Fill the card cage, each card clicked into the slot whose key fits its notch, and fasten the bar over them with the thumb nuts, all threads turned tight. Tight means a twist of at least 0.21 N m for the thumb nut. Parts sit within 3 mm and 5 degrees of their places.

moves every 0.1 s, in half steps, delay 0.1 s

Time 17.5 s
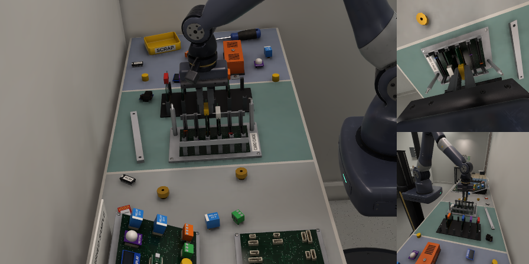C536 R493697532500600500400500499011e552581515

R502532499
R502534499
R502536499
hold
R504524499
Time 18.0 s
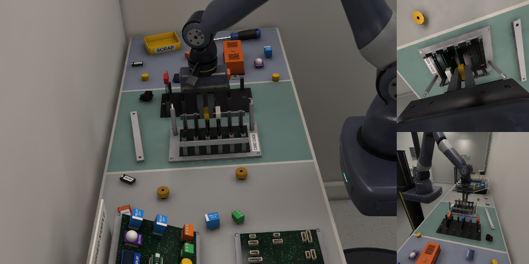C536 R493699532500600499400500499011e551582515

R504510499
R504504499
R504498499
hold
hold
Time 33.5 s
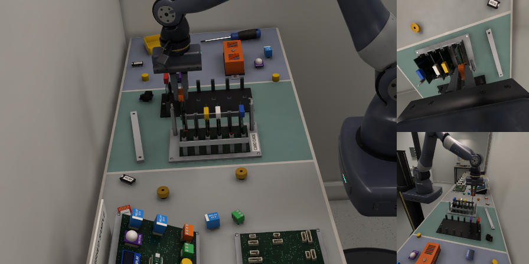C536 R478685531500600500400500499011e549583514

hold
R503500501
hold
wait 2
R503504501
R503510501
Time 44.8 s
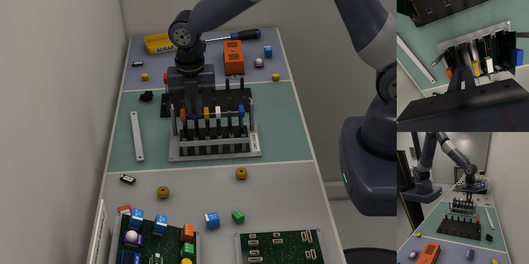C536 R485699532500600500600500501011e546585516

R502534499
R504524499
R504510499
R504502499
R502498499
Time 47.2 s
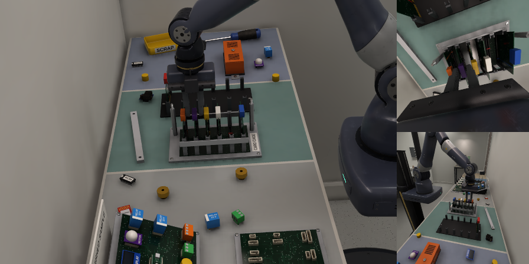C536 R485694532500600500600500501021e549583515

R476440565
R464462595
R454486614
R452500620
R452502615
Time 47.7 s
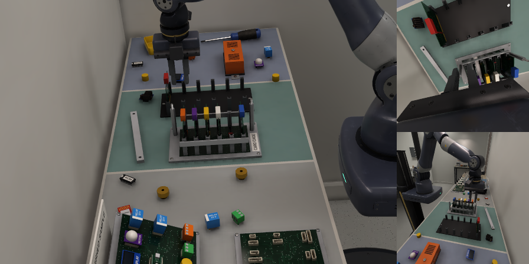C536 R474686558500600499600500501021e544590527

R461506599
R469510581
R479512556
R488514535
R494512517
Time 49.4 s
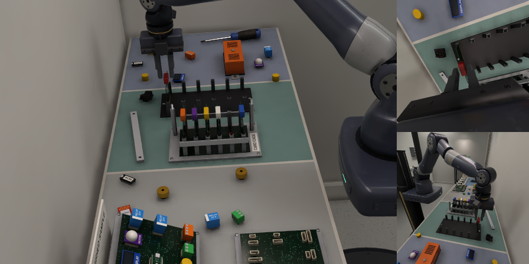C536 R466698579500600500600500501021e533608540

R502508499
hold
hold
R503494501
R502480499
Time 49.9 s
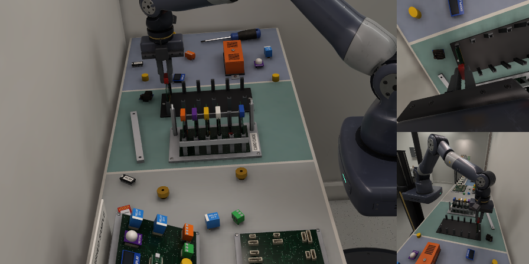C536 R466700579500600500600500501011e533608540

R502456499
R502420499
R507392495500498500500
R522390479500486500500
R538402460500470500500
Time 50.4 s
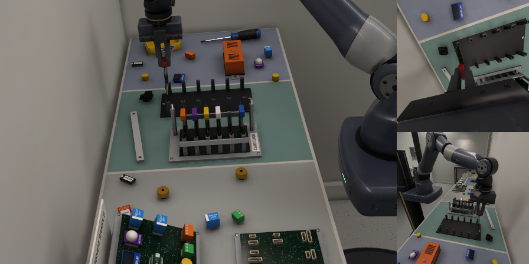C536 R467681578500600500600500503011e539599536

R545436450500440500500
R543472451500416500500
R540492454499404498500
R539496457501402497500
R537498458502402499500
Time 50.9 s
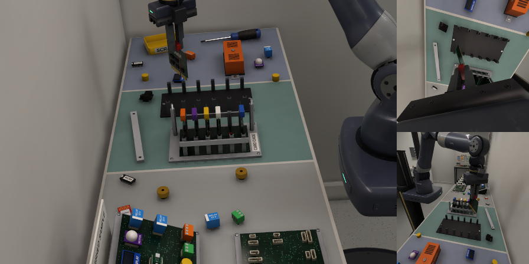C536 R478670566500600500575500566011e550586527

R537498458500402500500
R538498460499402498500
R538498460499402498500
R537500458500402500500
R537500458500402500500
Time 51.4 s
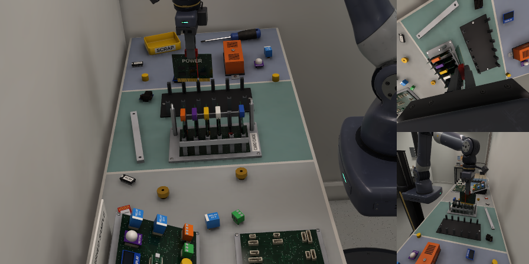C536 R488669554500600500492500600011e559578520

R538498460500404500500
R538498460500402500500
R537498458499402498500
R537500458499402498500
R541506456500406500500
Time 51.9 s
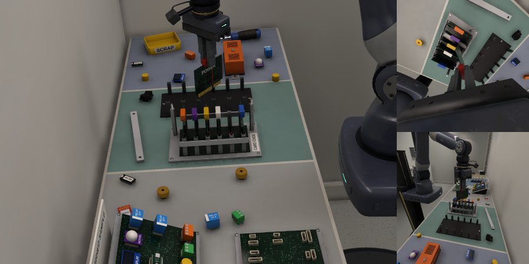C536 R498670543500600500415500553011e569573513

R545516450500412500500
R539538457500440500500
R529558469500470500500
R516556485
R505542496500498500500
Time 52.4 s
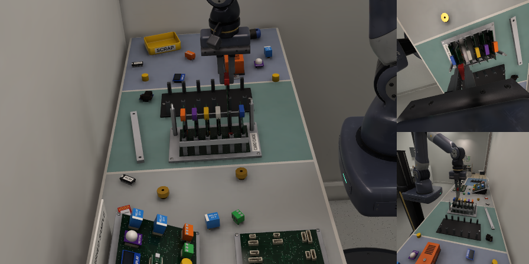C536 R507680532500600500400500499011e572572510

R500526500
R502516499
R500510500
R500506500
hold
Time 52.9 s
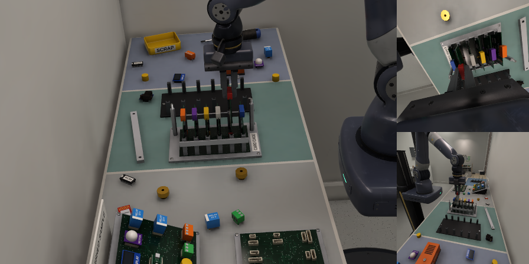C536 R507686532500600500400500499011e569573511

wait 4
R501500502
hold
R501498502
hold
hold
R501506502499500498500
R503512501
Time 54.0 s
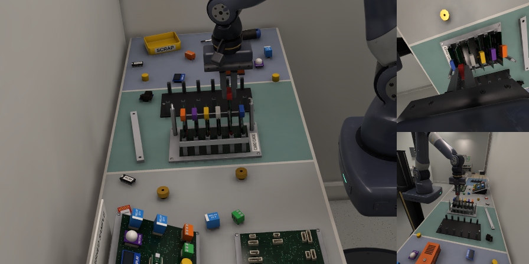C536 R507686532500600500400500499011e568573512

R503514501
R503514501
R500514500498500501500
R500516500
R501522502
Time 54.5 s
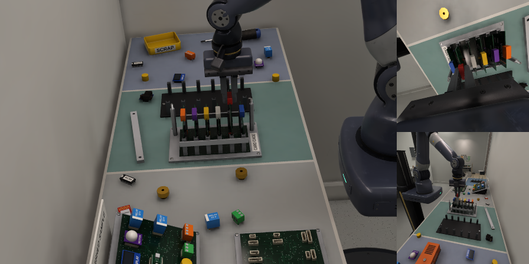C536 R507690532500600499400500499011e566574513

R503530501
R503534501
R503538501
R502536499
R502534499
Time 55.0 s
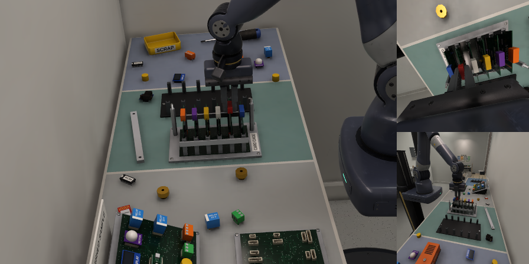C536 R507697532500600499400500499011e561577514

R503534501
R503534501
R503536501
hold
R503524501
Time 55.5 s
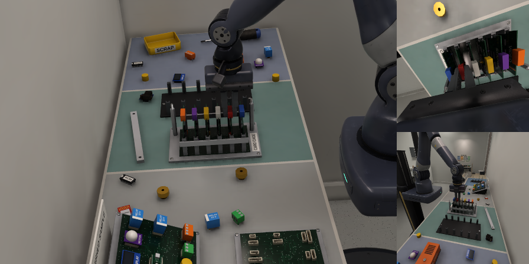C536 R507699532500600499400500499011e560577515

R503510501
R503504501
R503498501
hold
hold
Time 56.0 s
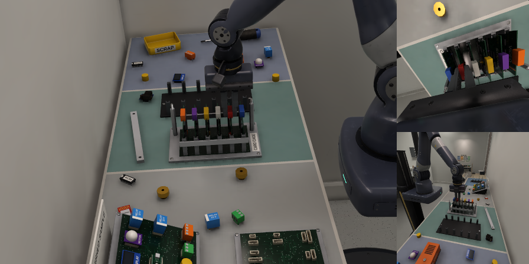C536 R507699532500600499400500499011e560577514

R503498501499500498510
hold
hold
R500498500
R500496500
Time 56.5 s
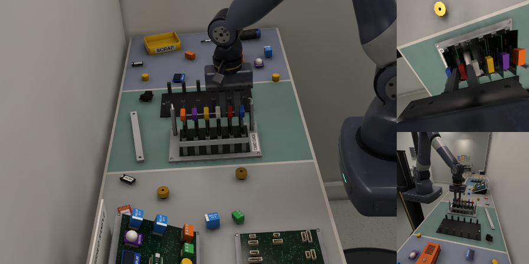C536 R507699532501600499400501499021e560577515

R500480500
R496462501
R469446510501498502500
R435440521500496500511
R404458529500494500500
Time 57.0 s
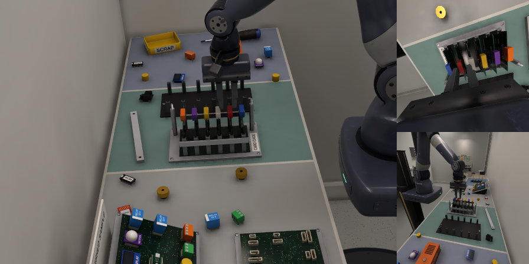C536 R502689534500600499400500498021e562576514

R383484535500490500500
R373498537500488500500
R371502537500488500500
R373502537501488502500
R375504538501490502500
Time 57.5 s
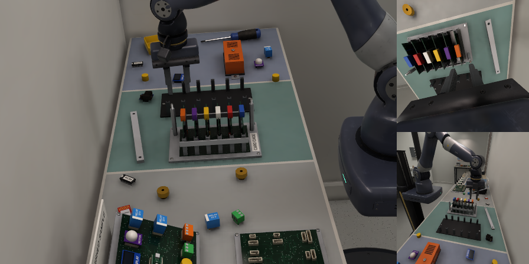C536 R470686543501600499401501489032e539592521

R385522534501492502500
R400548530501494502500
R439570519
R478578509
R498562501501500502500
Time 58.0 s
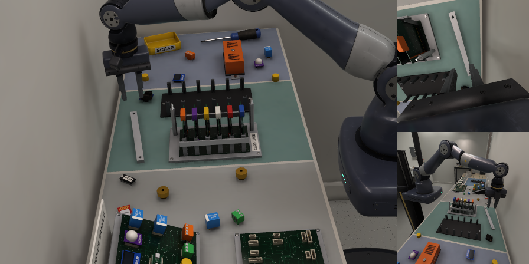C536 R445697550501600499402501483032e522616526

R502544499
R502526499
R503516501
R503508501
hold
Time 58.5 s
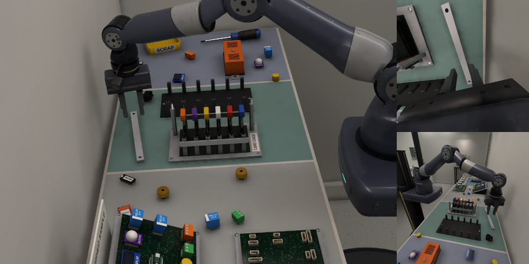C536 R445707550501600500402501483032e520619526

R502500499
hold
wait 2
R500516500500500500494
R498534501
R498546501
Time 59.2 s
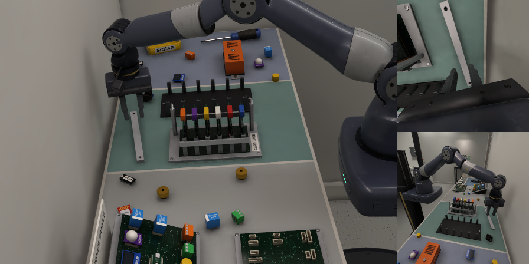C536 R444711550501600500402501483026e519621527

R501546502
R503536501
R502522499501500502474
R502508499
hold
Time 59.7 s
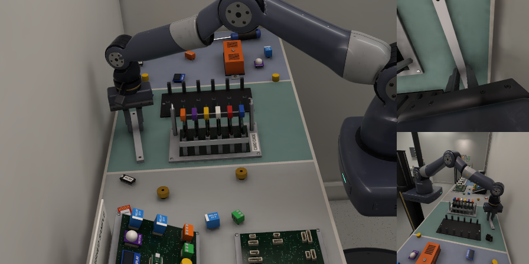C536 R444719550500600500402500483018e518625527

hold
R502498499
R502484499
R502462499
R503424501
R503392501
R508376499500502500500
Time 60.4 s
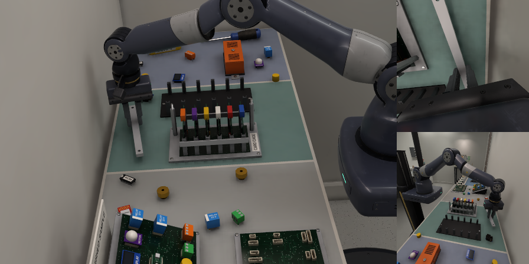C536 R444708550500600500402500483017e521618526

R518384497499508498500
R545420493499528498500
R571460490500548500500
R578484487500558500500
R573494489500562500500
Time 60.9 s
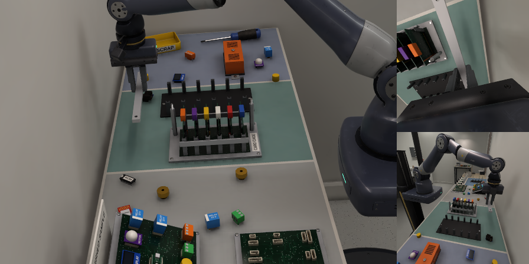C536 R456687548500600500400500509017e533599523

R568500488500564500500
R568498488498564501500
R568498488498564501500
R569498490500564500500
R567498491499562498500
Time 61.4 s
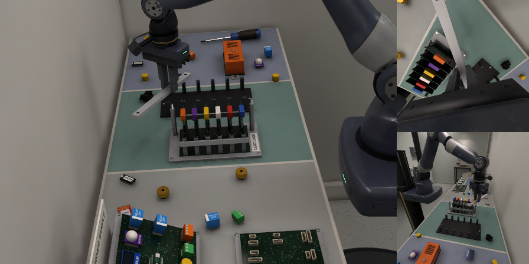C536 R474687545500600500424500565017e546587520

R569498490499564498500
R568498488500564500500
R568498488500562500500
R568500488500560500500
R565504490500554500500
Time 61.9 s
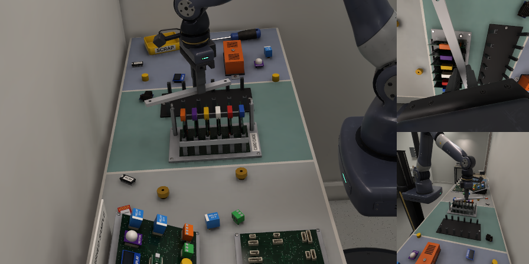C536 R493687543500600500474500597017e558578517

R553510492500536500500
R539516496500520500500
R520516496500508500500
R510514498497504499500
R504510499
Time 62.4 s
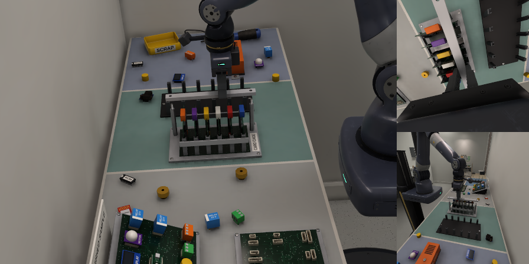C536 R503690541500600500499500600017e562577517

R503506501500500500500
hold
hold
R500498500
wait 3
R500498500
R499500498
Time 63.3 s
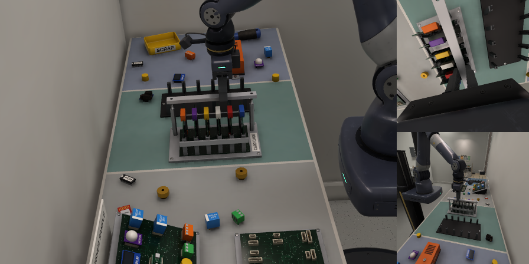C536 R504692541501600500499500600017e561577517

R500504500
R502506499
R502506499
R502508499
R501510502
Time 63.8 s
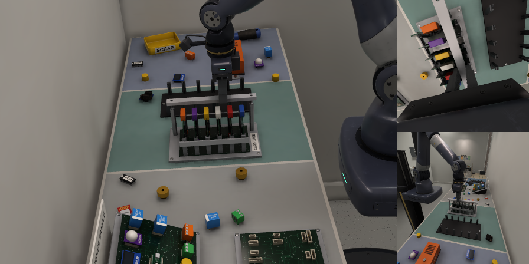C536 R503694541501600500499500600017e560577517

R501512502
R501512502
R501510502501500502500
R501508502
R503506501
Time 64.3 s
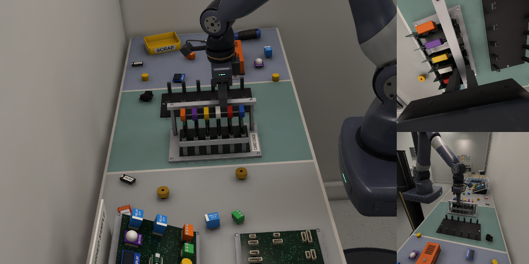C536 R503697541500600500499500600017e558578518

hold
hold
R500498500
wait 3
R503500501500500500510
R503500501500500500503
R502494499
R501482497
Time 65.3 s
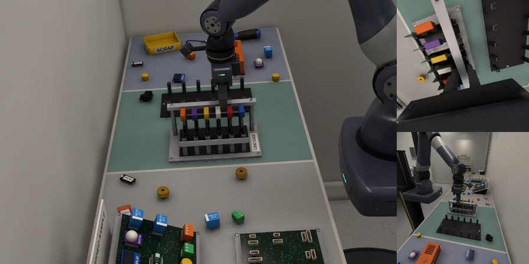C536 R503697541500600500499500600020e559578518

R502470499
R501458502
R504452488500494500500
R509456456500478500500
R515468423500456500522
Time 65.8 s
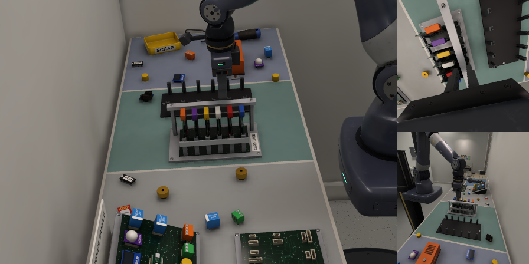C536 R504687539500600500495500600020e566574514

R518484398500430500500
R520496385500410500500
R523498382500404500500
R522510386498412501500
R519542400497434499500
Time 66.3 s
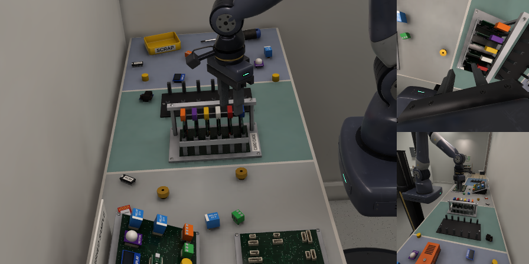C536 R509684510500600501429499571042e574571503

R513570422497458499500
R506584461498480501500
R503580490
R502562499
R501542502
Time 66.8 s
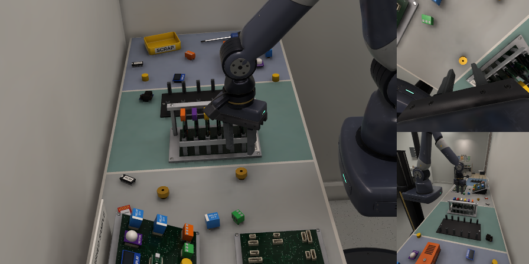C536 R511703496500600500413500549042e560576499

R501522502
R501512502
R503508501
hold
R500500500
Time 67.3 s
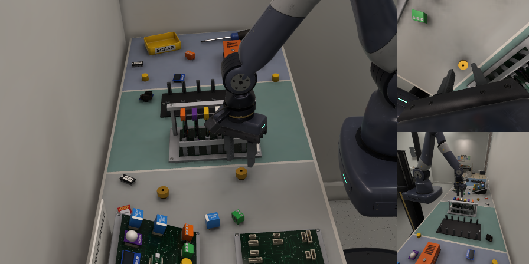C536 R511708496500600499413500549042e556578499

hold
hold
R501514502500504500500
R501528504500506500500
R501536504499504498500
R501536502500502500500
